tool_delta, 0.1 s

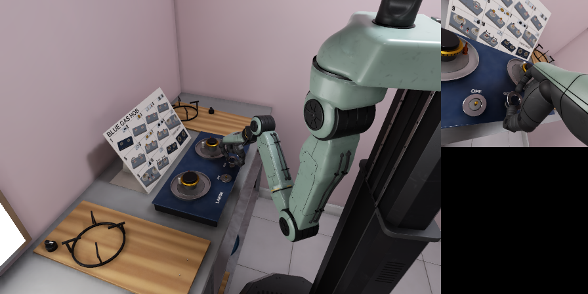R 55 770 920, -1 100 1, -66 -1 75, 23, tips 22 27 129, 22 84 131, 8 54 76, -13 52 68. Base. Camera 865, 1 61 80, 100 -1 0

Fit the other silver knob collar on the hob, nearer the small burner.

R500499513499501500485t500507498i501492497m500499501r500499500 B500500500
